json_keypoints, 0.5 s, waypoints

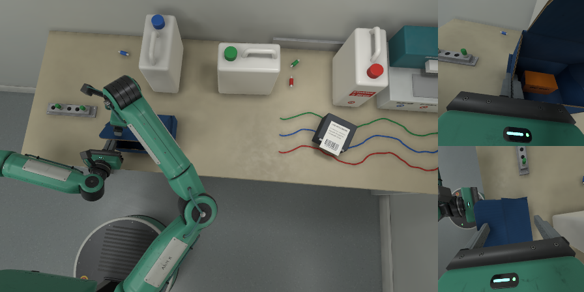R 674 -155 1065, -4 37 -93, 100 6 -2, 102. L 624 -84 927, 89 4 -45, 4 -100 -1, 3. Base. Camera 454 -518 1883, 20 4 -98, 13 -99 -2
{"right": {"points": [678.3, -199.9, 1176.6, 612.8, -159.0, 1066.5, 734.2, -151.8, 1064.1]}, "left": {"points": [517.4, -89.0, 980.9, 624.8, -95.3, 926.5, 623.8, -72.6, 926.7]}, "base": [0.0, 0.0, 0.000]}

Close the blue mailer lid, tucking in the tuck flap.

{"right": {"points": [667.1, -200.5, 1136.3, 593.9, -159.8, 1030.8, 715.2, -152.9, 1019.9]}, "left": {"points": [518.4, -89.1, 981.8, 625.6, -95.9, 926.8, 624.5, -71.4, 927.1]}, "base": [-0.1, 0.2, 0.000]}
